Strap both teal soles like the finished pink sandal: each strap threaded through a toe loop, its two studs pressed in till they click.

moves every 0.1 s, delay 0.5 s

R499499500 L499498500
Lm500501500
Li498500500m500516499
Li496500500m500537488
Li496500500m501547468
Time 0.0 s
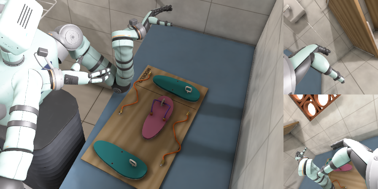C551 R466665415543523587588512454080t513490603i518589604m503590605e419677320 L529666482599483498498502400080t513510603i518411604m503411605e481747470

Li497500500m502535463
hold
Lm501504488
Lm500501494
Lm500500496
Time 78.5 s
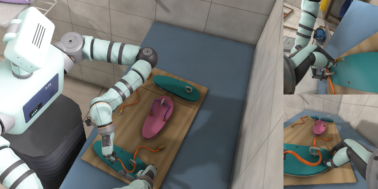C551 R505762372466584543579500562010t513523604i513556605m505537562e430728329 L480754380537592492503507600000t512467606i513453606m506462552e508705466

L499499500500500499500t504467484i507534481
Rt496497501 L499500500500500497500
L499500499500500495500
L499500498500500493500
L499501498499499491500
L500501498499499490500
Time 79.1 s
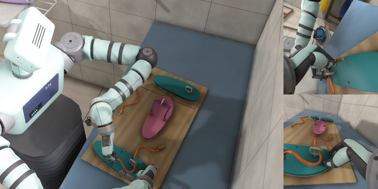C551 R505762372466584543579500562010t513523604i513556605m505537562e430728329 L480754380537593492503507600000t512466606i513453607m506462552e508705466

L499501498500499491500
L499500498500499493500
L500499499500500495500
Rt495496500 L500499500
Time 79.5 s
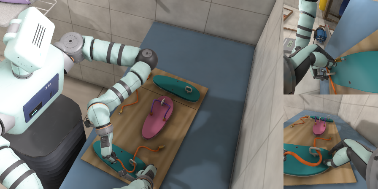C551 R505762372466584543579500562010t513523605i513556605m505537562e430728329 L480754380544590492503507600000t512466606i513453607m506462552e508705463

hold
hold
hold
hold
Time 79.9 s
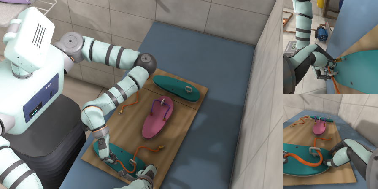C551 R505762372466584543579500562010t513524605i513556605m505537562e431728329 L480755379555583493503507600000t512466606i513453606m506462552e507707459

L499499501
L499500501
L499502502
L499502502
L499502501e500500499
L498502501
L498501501
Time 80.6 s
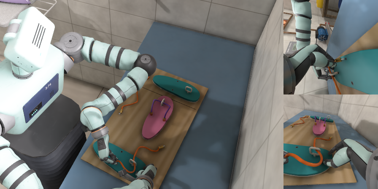C551 R505762372466584543579500562010t513523604i513556605m505537562e430728329 L480755379557582492503507600000t512466606i513453607m506462552e507707458

L499500500
L500500500
hold
hold
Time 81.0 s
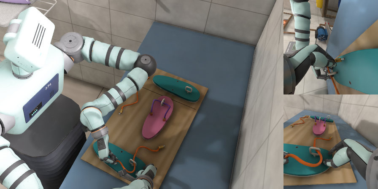C551 R505762372466584543579500562010t513523604i513556605m505537562e431728329 L480756379557582492503507600000t512466606i513453607m506462552e507707458

hold
L501499500
L502500500
L501501500
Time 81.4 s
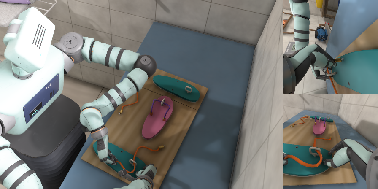C551 R505762372466584543579500562010t513523604i513556605m505537562e431728329 L480757379557582492503507600000t512466606i513453607m506462552e507708458

L500501500
hold
hold
hold
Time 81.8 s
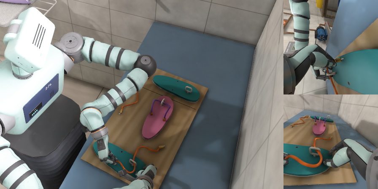C551 R505762372466584543579500562010t513523604i513556605m505537562e431728329 L480757379557582492503507600000t512466606i513453607m506462552e507708458

L499499501
L498498501
L496498502
L495497502
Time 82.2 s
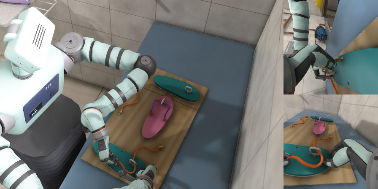C551 R505762372466584543579500562010t513523604i513556605m505537562e431728329 L480758379557582492503507600000t512466606i513453607m506462552e507708458

L495497502
L494497503
L494497503
L494498502
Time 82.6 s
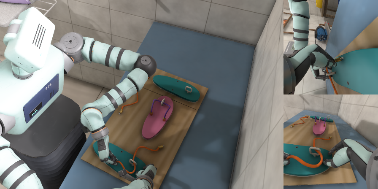C551 R505762372466584543579500562010t513523604i513556605m505537562e431728329 L480758379557582492503507600000t512466606i513453607m506462552e507708458

L496499502
L497499502
hold
hold
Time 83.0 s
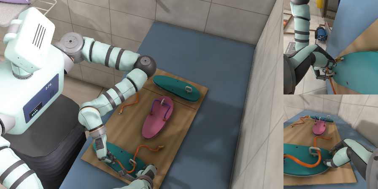C551 R505762372466584543579500562010t513523604i513556605m505537562e431728329 L478757380557582492503507600000t512466606i513453607m506462552e506708457

hold
hold
L500498500500498499500
L500498500499496497500
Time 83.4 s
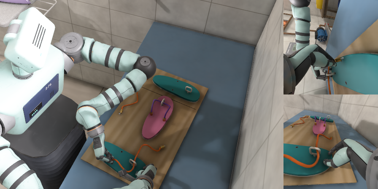C551 R505762372466584543579500562010t513523604i513556605m505537562e431728329 L476757381557582492503507600000t512466606i513453607m506462552e506708456

L500497500499494495500
L501497500499492494500
L501497499498490493500
Rt495496500 L501497500498488493500
L502497500498488492500
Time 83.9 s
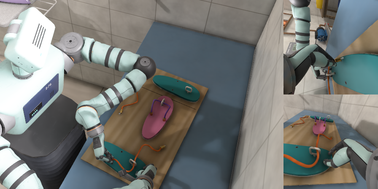C551 R505762372466584543579500562010t513523604i513556605m505537562e431728329 L476757381557582493502507600000t512466606i513453607m506462552e506708456

Rt494496500 L502498499499489492500e491504482
L502499499499489493500
L502499500498490493500
L501499500499494495500
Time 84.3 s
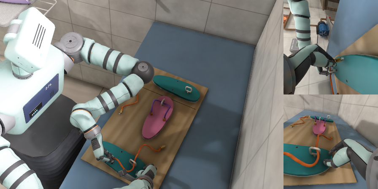C551 R505762372466584543579500562010t513523604i513556605m505537562e431728329 L477756381565576499491510599000t512466606i513453607m506462552e504710450

L501498500500496497500
L500498500499498498500
Ri499500501 L500499501499499499500
Rt494497501
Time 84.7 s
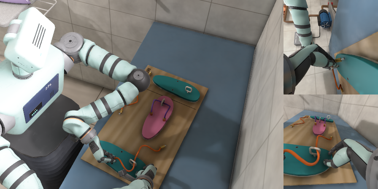C551 R505762372466584543579500562010t513523604i513556605m505537562e430728329 L478755381572569509475514596000t512466606i513453607m506462552e500712442

hold
hold
hold
Rt495497500 Li507535480
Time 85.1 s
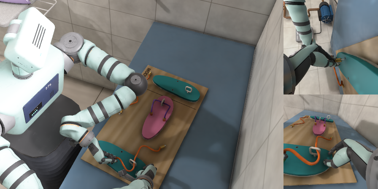C551 R505762372466584543579500562010t513523604i513556605m505537562e430728329 L479755381575565513469517594000t512466606i513453607m506462552e498713439

hold
Rt495496500 L499498501
hold
hold
Ri500501499 L499499501
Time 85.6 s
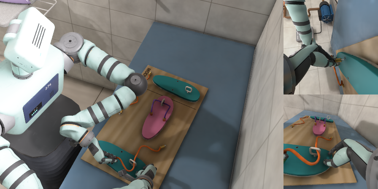C551 R505762372466584543579500562010t513523605i512555606m505537562e430728329 L479755381575565514468517593000t512466606i513453607m506462552e498714439

hold
Rt496497501
hold
L499499500
Rt495496500 L499500498
Ri500500501 L499501498
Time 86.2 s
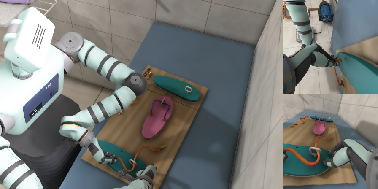C551 R505762372466584543579500562010t513523604i513555605m505537562e430728329 L479755381575565514468517593000t512466606i514453607m506462552e498714439

L498502500
L498503501
Rt495496500 L498503502
L498502502
hold
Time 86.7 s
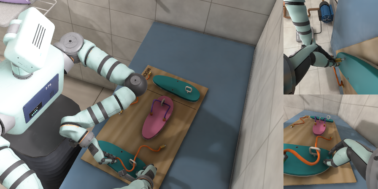C551 R505762372466584543579500562010t513524605i513556605m505537562e431728329 L479755380575565514468517593000t512466606i514453607m506462552e497714438

L498501501
Ri500501500
hold
hold
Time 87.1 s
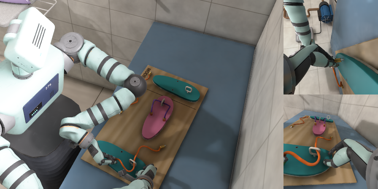C551 R505762372466584543579500562010t513523604i513555606m505537562e430728329 L479757380575564514468517593000t512466606i513453607m506462552e497715438

L498501501
L497501502
L495501503e499496498
L494501503e498492495
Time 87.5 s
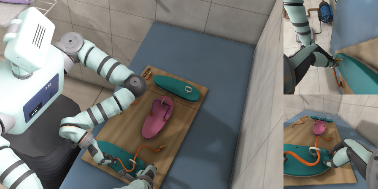C551 R505762372466584543579500562010t513523604i513555605m505537562e430728329 L478757380575564514468517593000t512466606i513453606m506462552e497715438

L494501503i507535481e498491495
Rt495497501i499501500 L495501503e498491495
L495501502e498491495
L496502502e498493496
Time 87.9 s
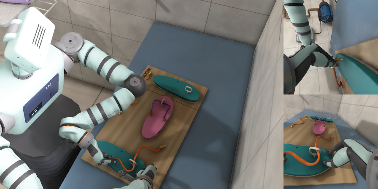C551 R505762372466584543579500562010t513523604i513555605m505537562e430728329 L478757380575564514468517593000t512466606i513453606m506462552e497715438

hold
hold
Rt496497500
hold
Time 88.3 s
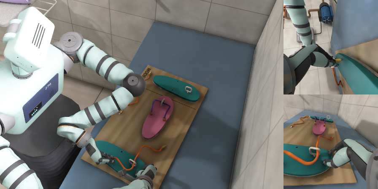C551 R505762372466584543579500562010t513523604i513555605m505537562e430728329 L476756381575564513469517593000t512466606i513453606m506462552e496710435

Rt496496500
hold
hold
hold
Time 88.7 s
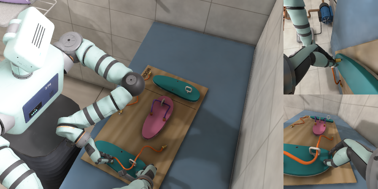C551 R505762372466584543579500562010t513523605i512556605m505537562e431728329 L476757381575564514468517593000t512466606i513453606m506462552e495708434

Ri500501500
hold
L498502502e500499500
L498503503e499496498
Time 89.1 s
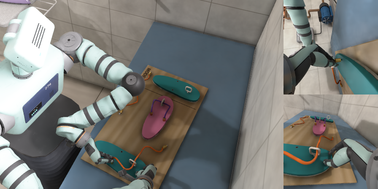C551 R505762372466584543579500562010t513523604i512556605m505537562e431728329 L476757381575564514468517593000t512466606i513453606m506462552e495708434

L499505502e499496498
L499506502e499497498
Le500498499
L500504502
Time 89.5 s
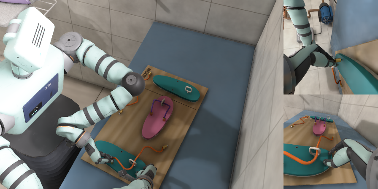C551 R505762372466584543579500562010t513523604i513556605m505537562e430728329 L476757381575564514468517593000t512466606i513453606m506462552e495708434

Ri500500501
hold
hold
hold
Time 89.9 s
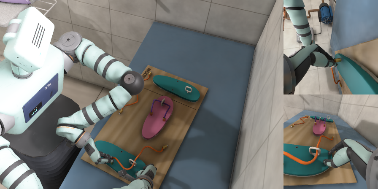C551 R505762372466584543579500562010t513523604i513556605m505537562e430728329 L475758381575564513469518593000t512466606i513453606m506462552e494705432

Rt496497500i500501500 L499503502
L500504502
L500502501
Rt496498500 L500499501
L500498501e500495500
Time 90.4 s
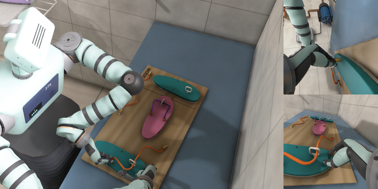C551 R505762372467584543579500561010t513523604i513555606m505537562e430728329 L476758381575564513468517593000t512466606i513453606m506462552e494704432

Ri500501500 L499496501e499491499
Le498490498
L499497501t503469485i506532483
Ri499501500 Lt504466483i507534480e500496500
hold
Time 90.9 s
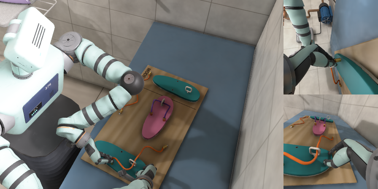C551 R505762372467584543579500562010t513523604i513555606m505537562e430728329 L476758381575565514468517593000t512466606i513453606m506462552e494704432

hold
Rt495498501
hold
L499497501
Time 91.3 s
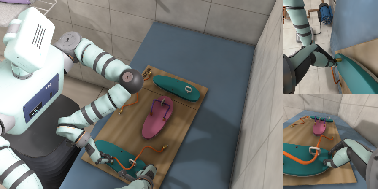C551 R505762372466584543579500562010t513523604i513556605m505537562e430728329 L476757381575565514468517593000t513466606i514453606m506462552e493700431

Rt495498500 L499496501
hold
hold
hold
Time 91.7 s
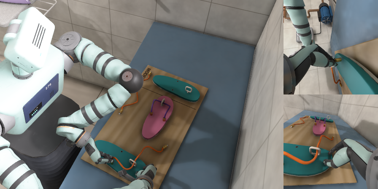C551 R505762372466584543579500562010t513523604i513556605m505537562e430728329 L476757381575565514468517593000t513466606i513453607m506462552e493699431

Lt503471486i506532483m500500501
L499499501t502486494i503517493m500501504
L499500500t500504498i500498498m500500505
Lt500511499i499492499m500501507
